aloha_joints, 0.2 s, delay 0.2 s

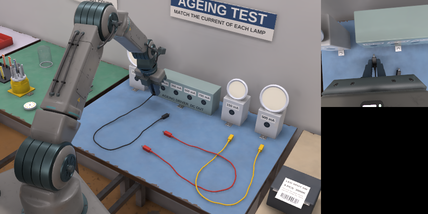R joints -35 46 -4 85 -4 29 16, 629 342 61, 33 11 -94, 35 -94 1, 12. Torso joints 487. Base. Camera -138 -690 843, 51 66 -55, 80 -60 2
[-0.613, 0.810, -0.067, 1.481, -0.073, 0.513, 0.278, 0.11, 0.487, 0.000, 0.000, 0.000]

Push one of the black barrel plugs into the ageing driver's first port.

[-0.613, 0.821, -0.068, 1.466, -0.073, 0.512, 0.280, 0.00, 0.487, 0.000, 0.000, 0.000]
